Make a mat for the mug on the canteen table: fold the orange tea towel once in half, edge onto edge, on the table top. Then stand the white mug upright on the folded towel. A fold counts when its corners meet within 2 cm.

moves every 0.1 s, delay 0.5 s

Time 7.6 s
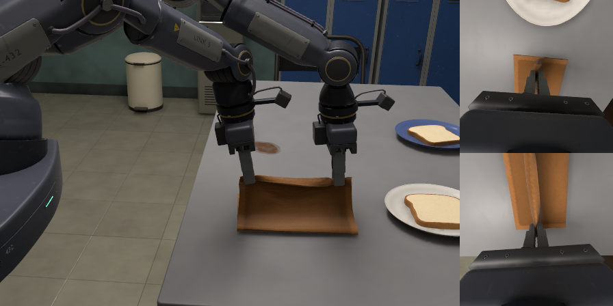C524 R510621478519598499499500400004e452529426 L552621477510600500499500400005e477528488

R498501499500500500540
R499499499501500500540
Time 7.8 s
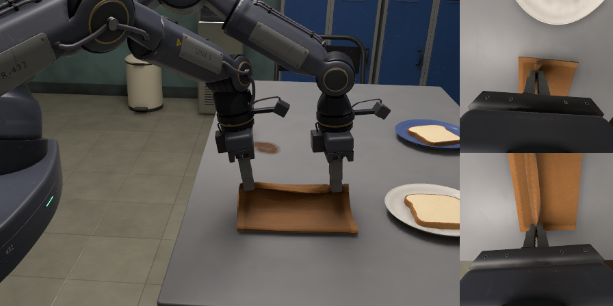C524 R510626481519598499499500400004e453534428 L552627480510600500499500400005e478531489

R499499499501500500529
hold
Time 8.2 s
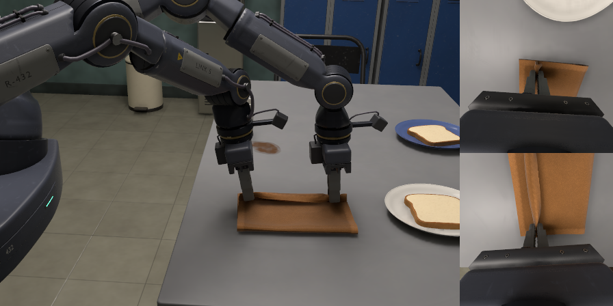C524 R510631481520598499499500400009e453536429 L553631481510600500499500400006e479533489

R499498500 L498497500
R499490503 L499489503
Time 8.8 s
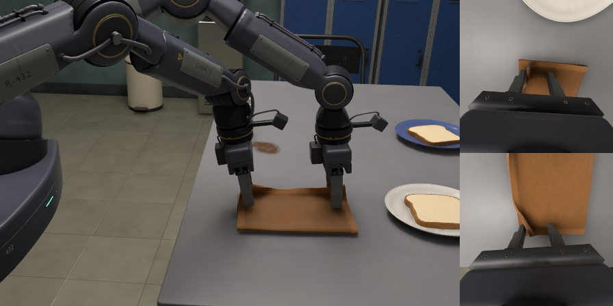C524 R510630481520598500499500400045e453535429 L552631480510600500499500400045e479533489

R499475503 L499475503
R500486501 L499486501
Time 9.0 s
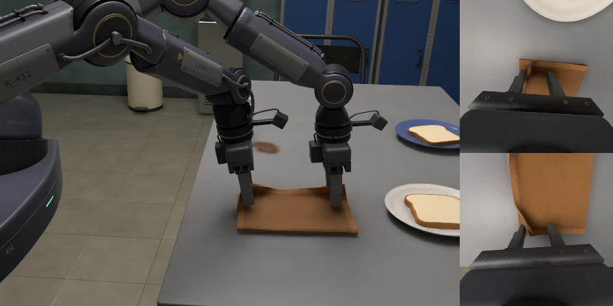C524 R510628482520598500499500400045e452534429 L553628481510600500499500400045e478530490

hold
hold
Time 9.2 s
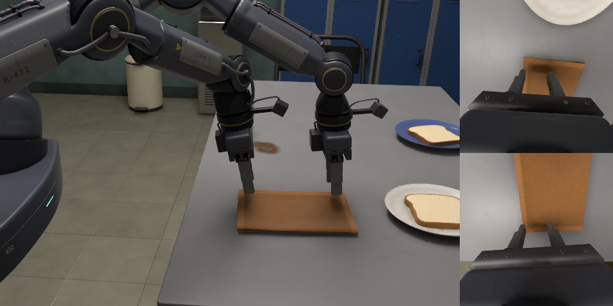C524 R510621484520598500499500400045e451531429 L552621483510600500499500400045e476526491

hold
hold
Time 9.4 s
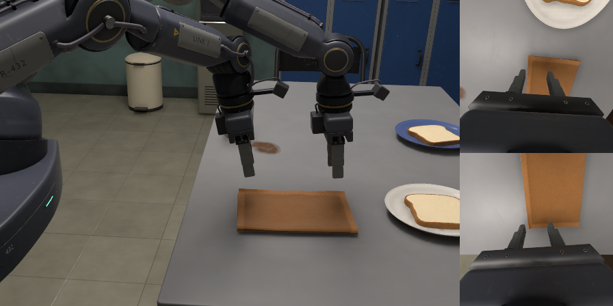C524 R510614485520598500499500400045e450529429 L552614485510600500499500400045e475523492

hold
R499499498 L499499499
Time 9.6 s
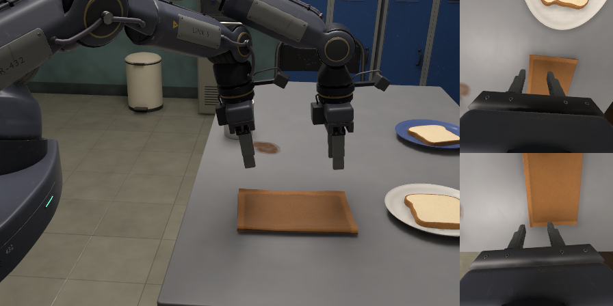C524 R510612486520598500499500400045e450529429 L552612485510600500499500400045e475523492

L499499498
R499499498
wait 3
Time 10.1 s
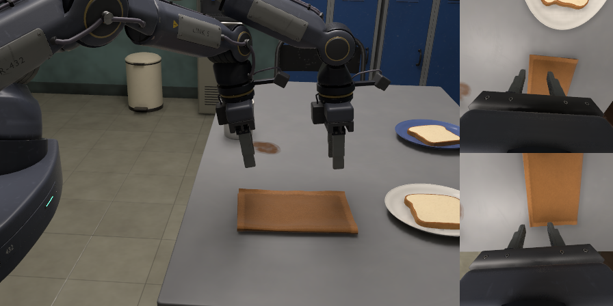C524 R510612486520598500499500400045e450529429 L552612485510600500499500400045e475523492

R498498492 L493498509501502500540
R497496485 L487498521501505500540
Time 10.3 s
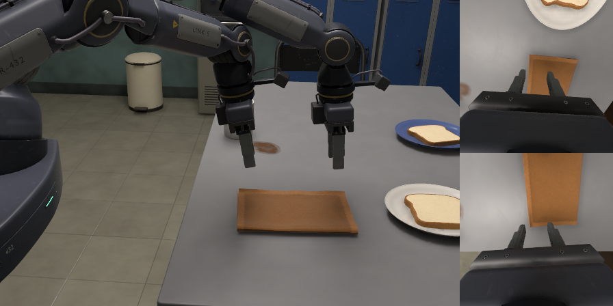C524 R510612486520598500499500400045e450529429 L553612485510600500499500400045e475523492

R497493478 L482497533500508501540
R496492472 L478497540500509501540
R496492468e502476477 L475496545501509501540
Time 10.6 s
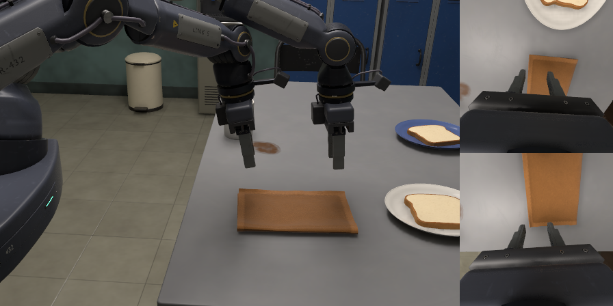C524 R510612485520598500499500400045e450529429 L553612485510600500499500400045e475523492

R496491468e502478477 L475496546501509502540
R496491467e500479477 L474496548501509502534
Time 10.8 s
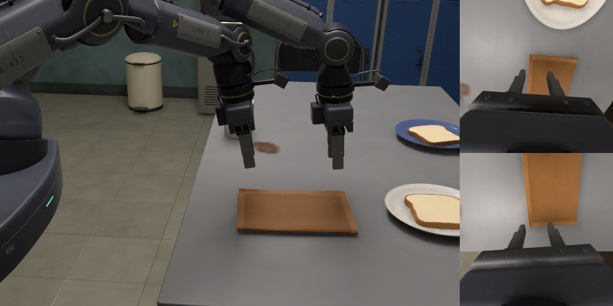C524 R510611483520598500499500400045e450525427 L551612487510600500496501400045e473521494

R496491466e499480478 L474497548500510502500
R496491466e498482478 L474496548500510501500
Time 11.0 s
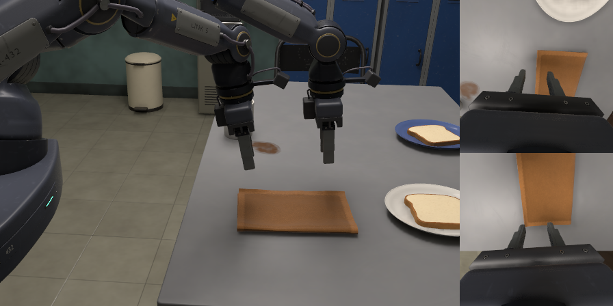C524 R509610478520598500499500400045e450520423 L547612495509600499490500401054e470518500

R496491468e498483479 L475496547501509501500
R496492467e498484478 L474496548501509501500
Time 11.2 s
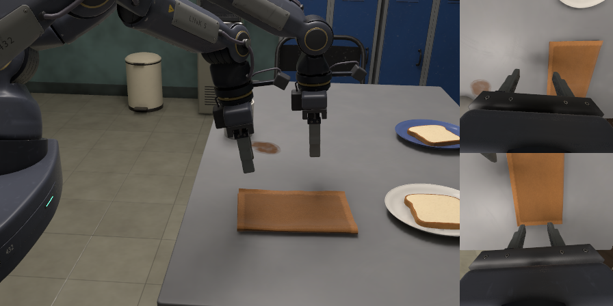C524 R509609472520598500499500400045e451514417 L541611505508600500483501401083e466516506

R496492467e497485478 L474496547501509502500
R496492466e496486478 L474497548501509502500
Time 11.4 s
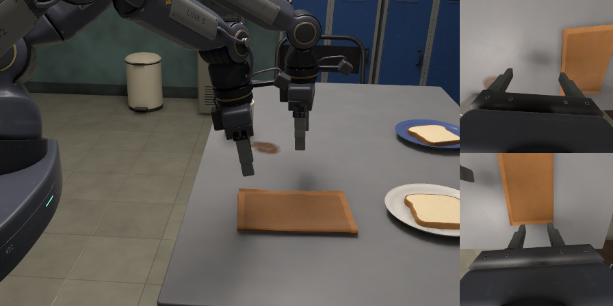C524 R508607465520598500499501400045e450509412 L536610516507600499476501403110e462514512

R496491466e495487478 L475496548501509501500
R496491467e495488478 L474496549501509501500
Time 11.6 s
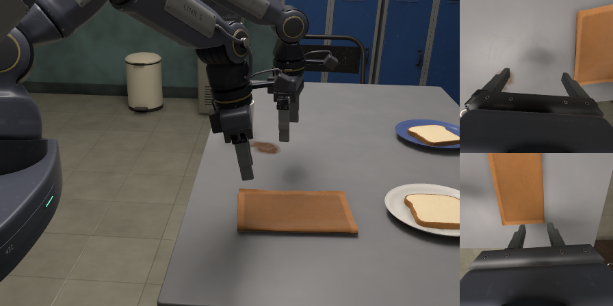C524 R508605458520598500499501400045e449505407 L530610526506600499469501405110e458513517

R496491468e495489479 L474496547501509502500
R496492471e495491481 L477497541501509502500
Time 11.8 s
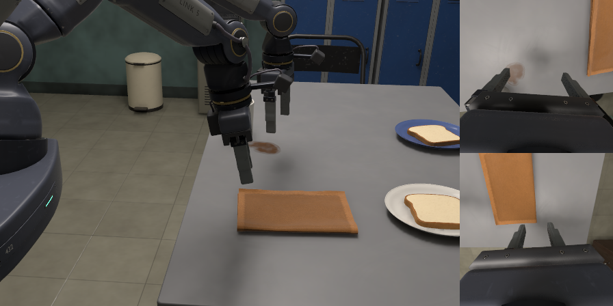C524 R507603451520598500499501400045e449502403 L525609537505600499463501407110e454513522

R497493474e496492483 L480497536501509501500
R497495480e497495488 L485497527500507501500
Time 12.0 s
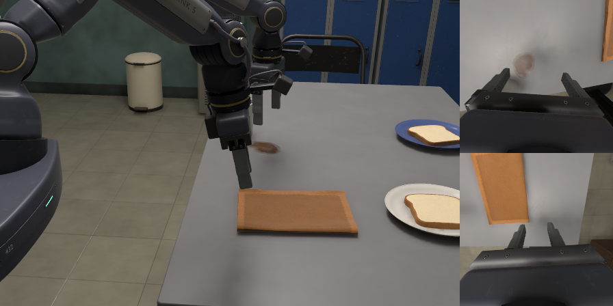C524 R507602443520598500499501400045e447499398 L519609547503600499456501410110e451513526

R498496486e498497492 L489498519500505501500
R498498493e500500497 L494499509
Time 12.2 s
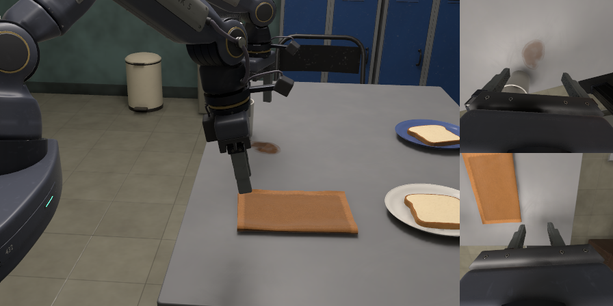C524 R506600437520598500499501400045e446496393 L514608558502600500450501413110e447514530

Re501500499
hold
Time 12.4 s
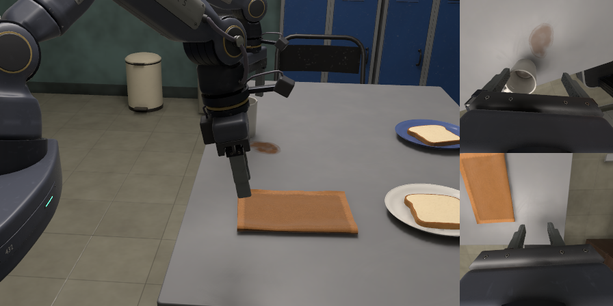C524 R505598430520598500499501400045e445494389 L509608567501600500444500417110e445516533

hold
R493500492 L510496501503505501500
